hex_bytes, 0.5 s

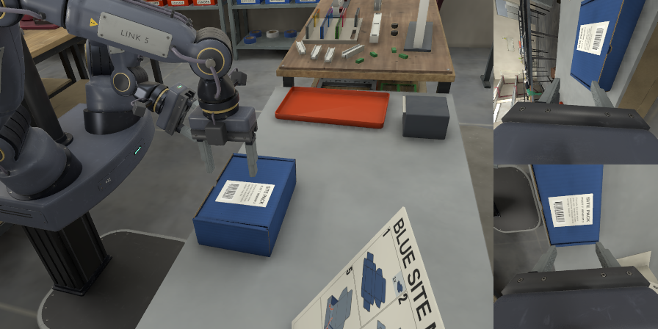R -71 432 619, 3 100 -1, 95 -3 -30, 76. L -128 452 801, 80 50 -33, -50 86 8, 60. Base. Camera 618, -5 57 82, 100 9 0

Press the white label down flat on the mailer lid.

done
